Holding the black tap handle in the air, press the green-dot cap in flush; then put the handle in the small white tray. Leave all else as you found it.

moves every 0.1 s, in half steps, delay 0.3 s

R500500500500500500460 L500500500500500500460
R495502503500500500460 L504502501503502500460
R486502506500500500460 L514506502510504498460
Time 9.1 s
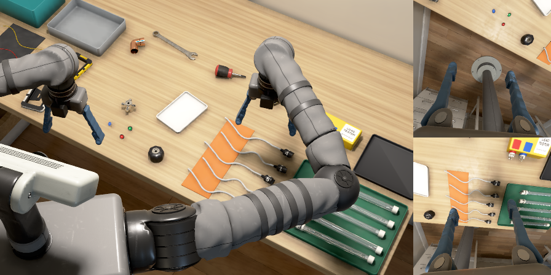C554 R540854515500600500597500475124e569804438 L419849504500600500597500475124e343789471

R468506515500500500460 L533514505517506496500
R449510524500500500460 L554522505525508493460
R424518534500500500460 L573530509529510491460
R405522541500500500460 L584536511531510490500
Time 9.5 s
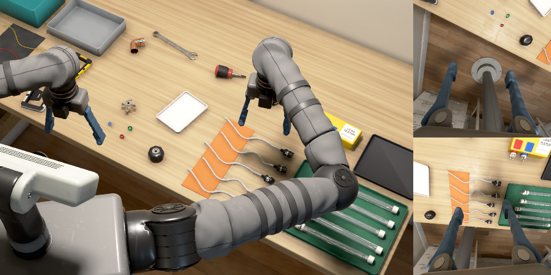C554 R539854516500600500597500475086e569805439 L421850505501600503596500474113e343790471

R388524545500500500478 L589540512531510490500e544560505
R382526545 L591542512532510488500
R378526544 L591546512532510488500
R376526540e422536570 L590548513530510487500
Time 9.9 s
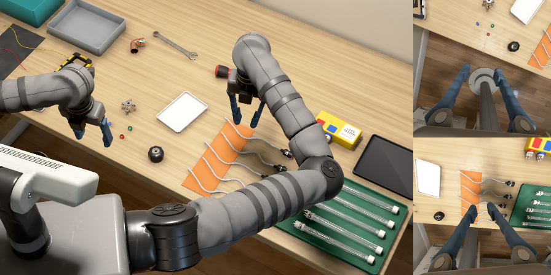C554 R525857522500600500597500475020e563810447 L433855506506598520595500469060e348796472

R373528537e417536566 L586552518530512487500
R373530534e414534560 L582556519530512487500
R374530533e413530556 L573558520532512485500
R374530530e411528552 L565558520532510485500
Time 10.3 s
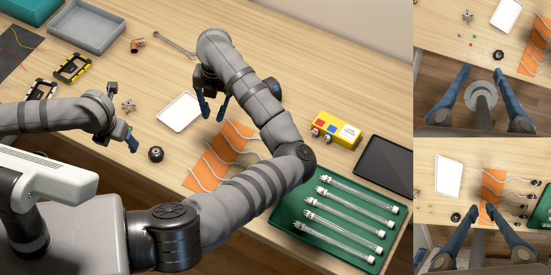C554 R506861529500600499597500475020e550816461 L447863508513593534593500464060e357806472

R374532524e408528546 L549554520532510485500
R374534521 L537548519530510484500
R378538517 L522538514526510486500
R386540514 L512526511522510487500
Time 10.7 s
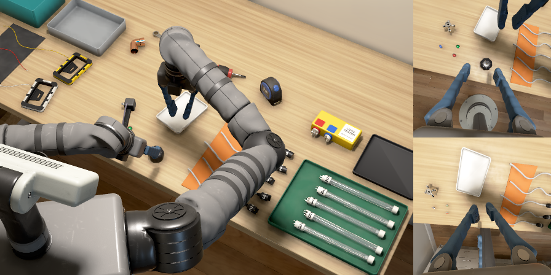C554 R481867536500600499597500475020e535821472 L462874512524583551590500457060e363819469

R400540510 L505514507515506492500
R417540506e430528510
R435538501
R453538498 L499502501
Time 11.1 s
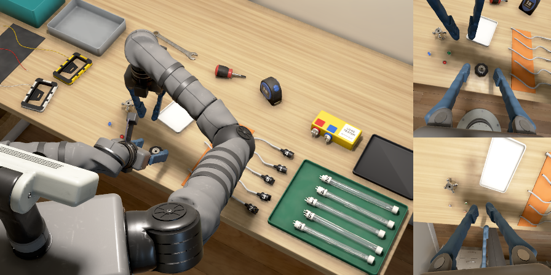C554 R460874539500600499597500475020e518825479 L466880514533572561588500452060e362827466

R470532497
R483524498
R493516499
hold
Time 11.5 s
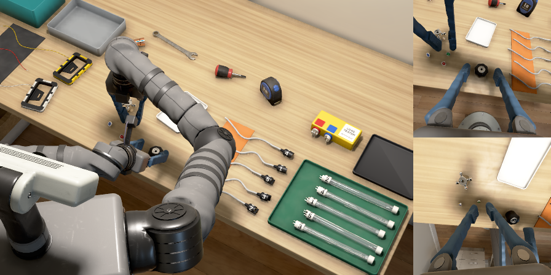C554 R449881539500600499597500475020e507829481 L466880514534571562587500451060e361829465

hold
hold
hold
hold
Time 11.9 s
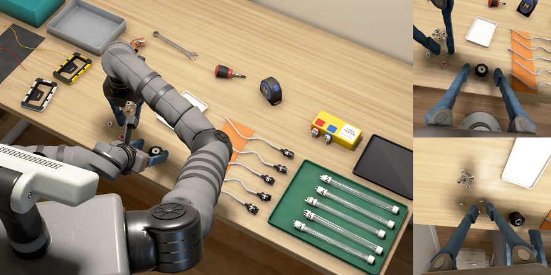C554 R448883539500600500597500475020e505831480 L466880514534571562587500451060e361829465

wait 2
R501508499 L502506504
R501516499 L505514507
R500524497 L508524509
R499528499 L508528509
R499532499 L506532511
R498532496 L506532511
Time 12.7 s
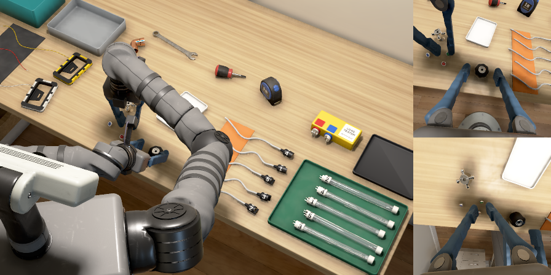C554 R448885539500600500597500475020e505832480 L466881515534571562587500451060e361829465

R500526497 L505526507
R500518497 L503518505
hold
hold
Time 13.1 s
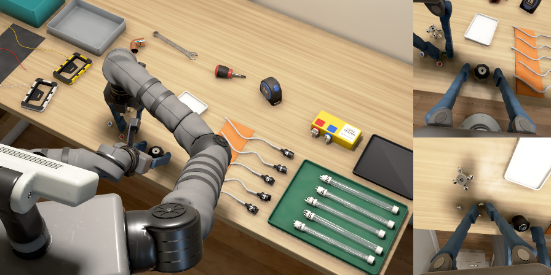C554 R448890539500600500597500475020e505834479 L468887517534571562587500451060e363831464

hold
hold
hold
hold
R500500500
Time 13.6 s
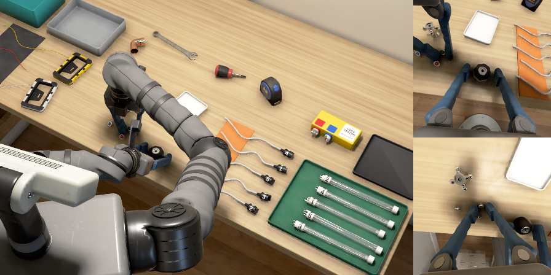C554 R448892538500600500597500475020e505835478 L468889518534571562587500451060e364832463

R500498500
hold
hold
R497500500
R497502500
hold
R500502500
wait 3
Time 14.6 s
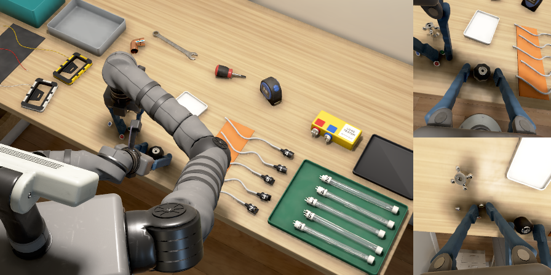C554 R447892538500600500597500475020e504835478 L468889518534571562587500451060e364832463

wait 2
R500502500500500500495 L500500500500500500460
L500500500500500500460
L500500500500500500460
hold
L500500500500500500460
L500500500500500500490
R500500500500500500497 L500500500500500500490
L500500500500500500490
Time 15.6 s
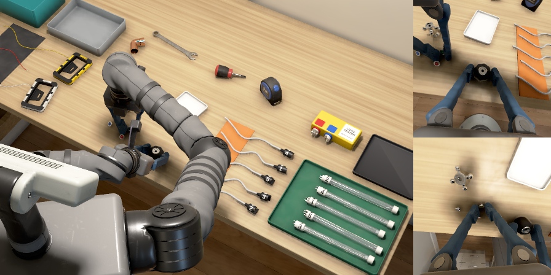C554 R447892538500600500597500475015e504835478 L468889518534571562587500451042e364832463

hold
hold
R500500500500500500496
hold
hold
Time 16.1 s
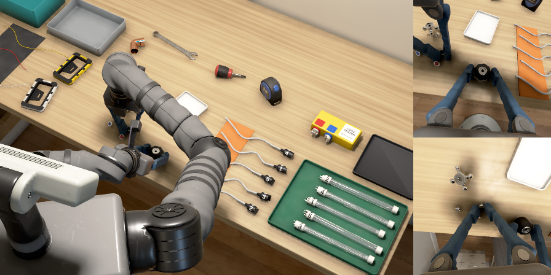C554 R447892538500600500597500475013e504835478 L468889518534571562587500451042e364832463

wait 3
R501494501 L500496500
R503484503 L500490500
R504466504493506502500 L500478500500504500500e491480510
R506450503486512504500 L499468499500510500500
R510434498478520507500 L496462499500516500500
